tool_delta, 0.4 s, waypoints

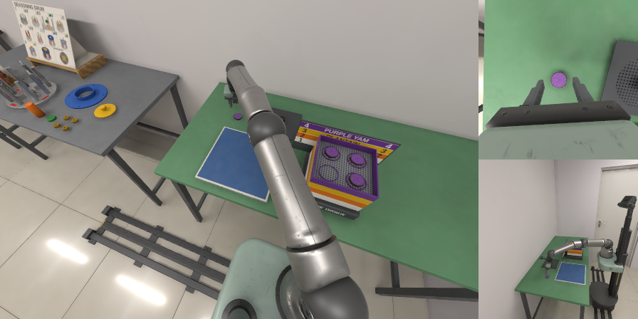R -7 609 743, 3 96 29, 99 0 -10, 58. Base. Camera 687, 0 83 56, 100 0 0

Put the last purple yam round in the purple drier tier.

R483498558500501499500
